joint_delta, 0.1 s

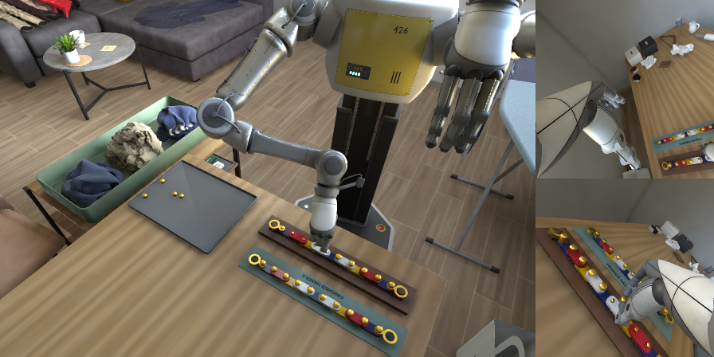R joints 54 34 -95 118 11 -82 102, 500 -11 66, 0 0 -100, 99 14 0, 2, tips 18 39 122, 18 66 124, 7 49 67, -11 46 60. L joints 100 63 -58 123 83 -96 81, 581 130 582, 0 0 -100, -100 0 0, 104, tips 9 10 133, 25 -112 135, 6 -113 135, -11 -113 131. Torso joints 774. Base. Camera 1056 45 863, -66 -27 -71, -37 93 -1

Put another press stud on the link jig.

R498482500480498504501498t500506498i502493497m500499501r500500500 L499500500501499501501500 T501 B500500500
